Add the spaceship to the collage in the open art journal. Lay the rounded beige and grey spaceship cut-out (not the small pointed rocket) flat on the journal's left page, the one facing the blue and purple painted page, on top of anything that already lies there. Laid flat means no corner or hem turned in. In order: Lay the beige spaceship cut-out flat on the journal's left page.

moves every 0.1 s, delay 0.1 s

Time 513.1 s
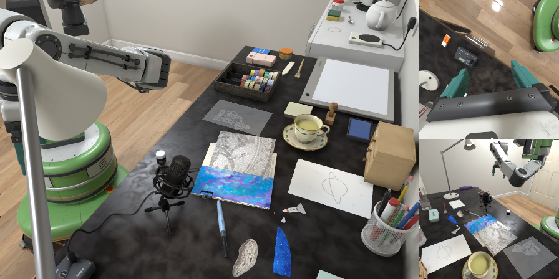C538 R411601367491599486470511595094e460586431

hold
R507501500500499501500e501498510
R518504500499497501500e501495522
R530507499498493502500e501489536
R539509497497490504500e499482543
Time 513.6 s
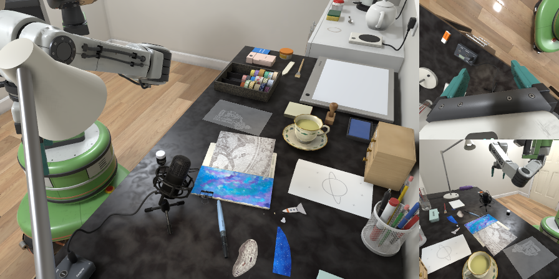C538 R418603366490598484465511593094e460584440

R547510495497488505500e497488540
R551510493496486506500e495503529
R551510490495484506500e495512518
R550509488495483506500
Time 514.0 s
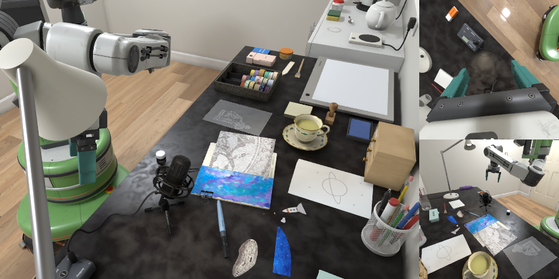C538 R439608363485596476446512583094e459583453

R548508486495483506500
R546508484496484506500
R545507481496484506500
R544507479495483506500
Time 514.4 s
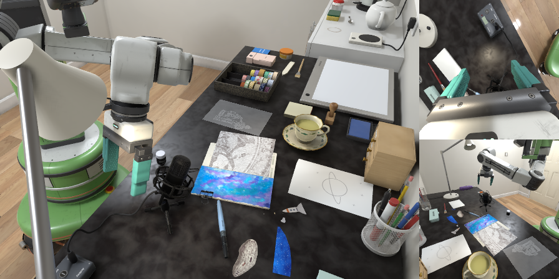C538 R457611358483593468429511569094e458587453

R544507477495483506500e501504487
R545508475495483507500e501507480
R545509473495483506500
R545512472495484506500
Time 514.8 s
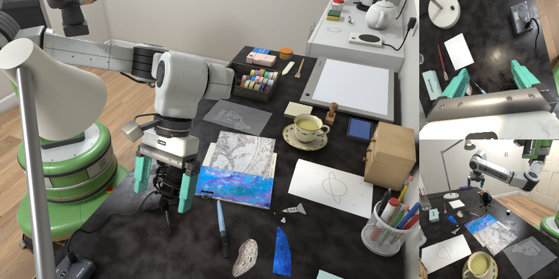C538 R477614348483589457413507549094e458590447

R544514473496485505500
R544519475496486505500
R542524482497489504500
R540531490498492502500
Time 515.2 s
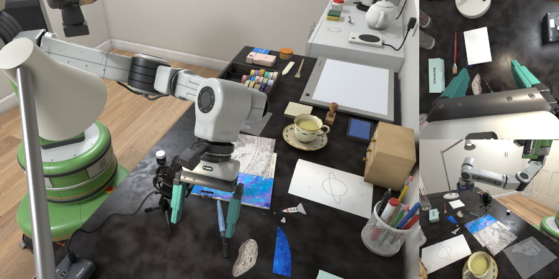C538 R496622338485585449404501529094e459592435

R536535499499496501500
R531537507
R526534512
R520530514
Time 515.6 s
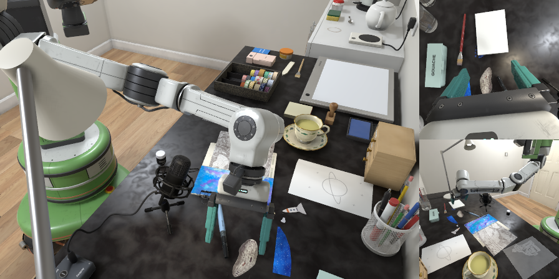C538 R512638340486584448403499524094e457594424

R514524513
R510518512
R507511508
hold
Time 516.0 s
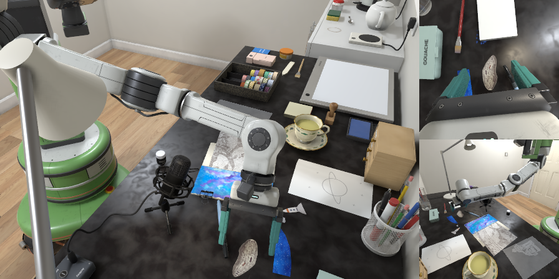C538 R517647345486584447403500524094e457596422

hold
hold
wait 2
R500500500500500500460
R500501498
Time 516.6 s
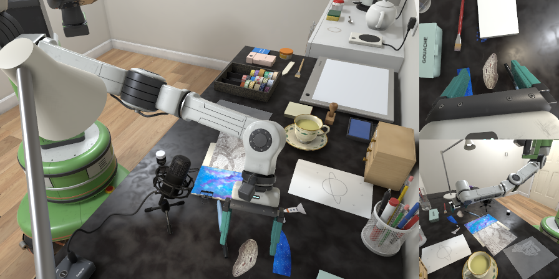C538 R517647345487584448403500524094e457596422

R499503497
R499504497
R500504498
R500503497
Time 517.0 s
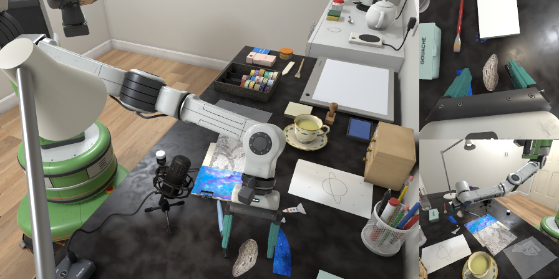C538 R517648344487584448403500524080e456596421

R500504497500501500500
R500504498
R500504498
R500504498
